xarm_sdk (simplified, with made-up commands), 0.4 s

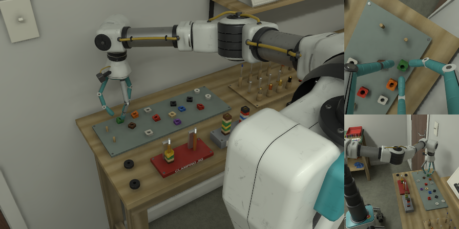R 720 -125 40, -2 9 -100, 99 -15 -3, 35, tips 0 -24 199, 21 12 199, -21 12 200. Camera -102 308 748, 61 -49 -62, -63 -78 -1
arm.set_servo_cartesian([719.9, -125.0, 40.5, -178.2, -5.0, 81.2])
arm.set_gripper_position(170)
arm.move_thumb(0.0, -23.6, 199.2)
arm.move_index(20.9, 11.8, 199.2)
arm.move_middle(-20.7, 12.0, 199.6)

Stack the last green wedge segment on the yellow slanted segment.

arm.set_servo_cartesian([716.9, -124.8, 14.7, -177.0, -9.6, 81.6])
arm.move_thumb(0.0, -23.1, 199.8)
arm.move_index(21.2, 12.1, 199.3)
arm.move_middle(-20.5, 12.0, 199.6)
